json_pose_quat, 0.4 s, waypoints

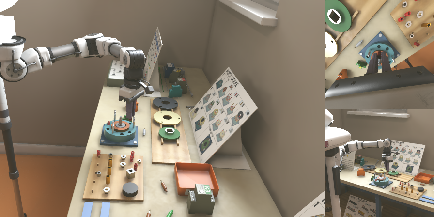R 720 -145 128, 0 -1 -100, -52 -86 0, 11. Base. Camera 691 -1167 684, 13 88 -45, 99 -9 11
{"arm": {"position": [0.720, -0.145, 0.128], "rotation": [0.002, 0.963, -0.268, 0.001], "gripper": 0.011}, "base": [0.000, 0.000, 0.000]}

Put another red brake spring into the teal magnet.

{"arm": {"position": [0.722, -0.142, 0.077], "rotation": [0.000, 0.963, -0.268, 0.001], "gripper": 0.009}}
